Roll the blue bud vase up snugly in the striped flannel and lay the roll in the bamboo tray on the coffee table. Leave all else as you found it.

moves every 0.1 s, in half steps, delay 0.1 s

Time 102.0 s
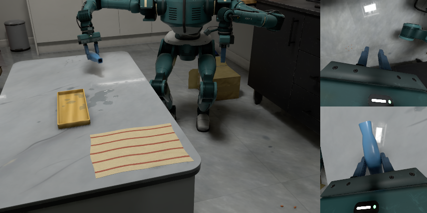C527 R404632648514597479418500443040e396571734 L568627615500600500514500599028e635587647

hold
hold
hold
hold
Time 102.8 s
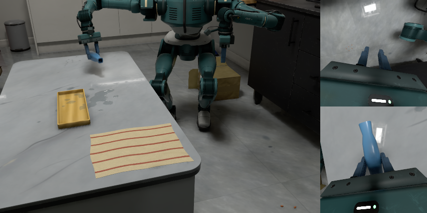C527 R405631648514597479418500443040e397571734 L569627615500600500515500599028e636587647

R500500500 B506509493
B507511491
B508512490
B508514489
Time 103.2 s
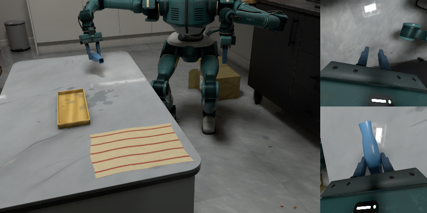C527 R406632648514597478416500445040e400571734 L570627611500600500517500599028e637587642

B509515488
B511517486
B512519485
B513521483
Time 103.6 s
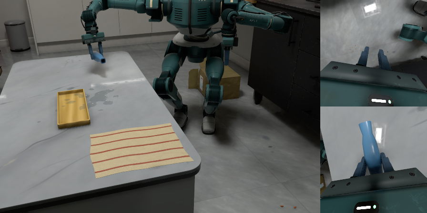C527 R410632648513597478414500448040e406571734 L571627604500600500521500598028e640587633

B514522482
B515523481
B516524480
B516526479
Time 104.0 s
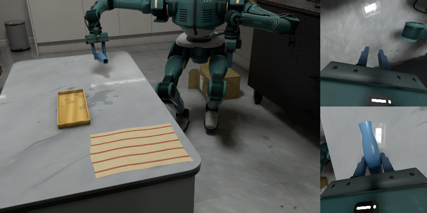C527 R414632647512597477412500453040e415571734 L573627595500600500526500597028e643587621

B517528478
B518529477
B520530475
B520531474
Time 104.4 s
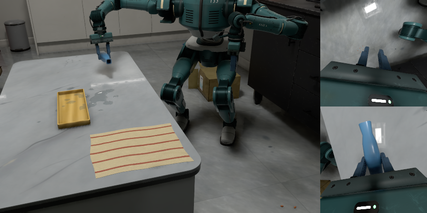C527 R420632646510597476409500459040e426571732 L575627583500600500532500595028e646587605

B521533473
B521533473
B522534472
B523535471
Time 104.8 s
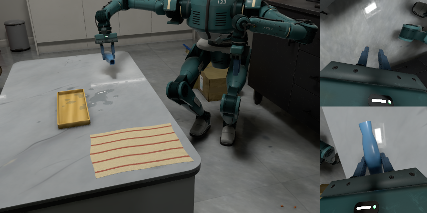C527 R426632644508597476406500466040e439571730 L576627569500600500540500592028e649587585

B524537470
B524537470
B524538469
B525539469
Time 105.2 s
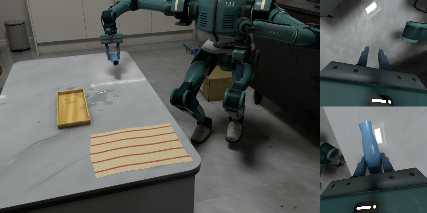C527 R433631641506597475403500475040e453571726 L576627554500600500548500588028e649587563

B526539468
B526539468
B526540467
B526541467
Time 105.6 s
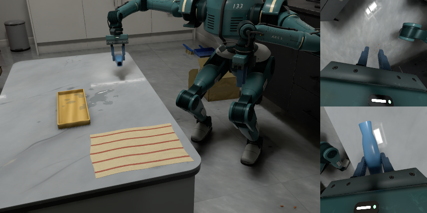C527 R440632638504597475401500484040e468571720 L574627537500600500556500583028e648587540

B527541466
B527541466
B527541466
B527541466
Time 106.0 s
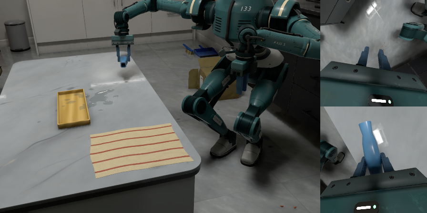C527 R447632633501597474400500494040e483571712 L570627520500600500564500577028e645587515

B527541466
B527541466
B527542466
B527541466
